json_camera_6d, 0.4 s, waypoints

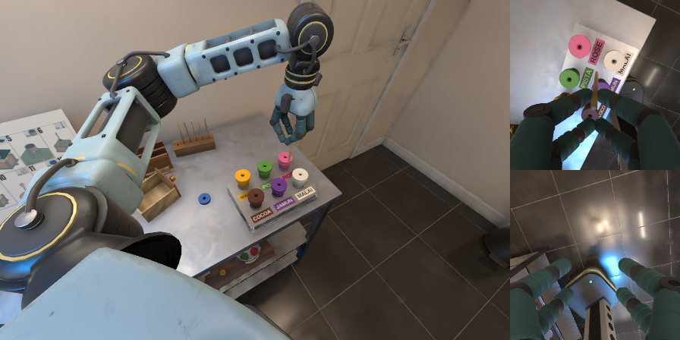R 614 283 344, 1 64 76, 25 74 -63, 48, tips 19 -32 131, 19 32 132, -19 32 131, -19 -32 131. L 86 -86 502, -1 64 77, 76 50 -41, 2, tips 19 9 130, 19 -9 131, -19 -6 130, -19 7 130. Base. Head 36 50. Camera 1422, 0 -64 -77
{"right": {"position": [0.614, 0.283, 0.344], "rotation": [0.967, -0.201, 0.155, 0.253, 0.738, -0.626], "gripper": 0.048, "thumb": [0.019, -0.032, 0.131], "index": [0.019, 0.032, 0.132], "middle": [-0.019, 0.032, 0.131], "ring": [-0.019, -0.032, 0.131]}, "left": {"position": [0.086, -0.086, 0.502], "rotation": [0.645, -0.585, 0.493, 0.764, 0.500, -0.407], "gripper": 0.002, "thumb": [0.019, 0.009, 0.130], "index": [0.019, -0.009, 0.131], "middle": [-0.019, -0.006, 0.130], "ring": [-0.019, 0.007, 0.130]}, "base": [0.000, 0.000, 0.000], "head": [0.626, 0.871]}

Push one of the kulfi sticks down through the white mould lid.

{"right": {"position": [0.614, 0.283, 0.344], "rotation": [0.967, -0.200, 0.155, 0.253, 0.738, -0.626], "gripper": 0.048, "thumb": [0.019, -0.032, 0.131], "index": [0.019, 0.032, 0.132], "middle": [-0.019, 0.032, 0.132], "ring": [-0.019, -0.032, 0.131]}, "left": {"position": [0.127, -0.056, 0.509], "rotation": [0.645, -0.589, 0.488, 0.765, 0.496, -0.412], "gripper": 0.000, "thumb": [0.019, 0.006, 0.129], "index": [0.019, -0.004, 0.129], "middle": [-0.019, -0.002, 0.129], "ring": [-0.019, 0.003, 0.129]}, "base": [0.000, 0.000, 0.000], "head": [0.625, 0.871]}
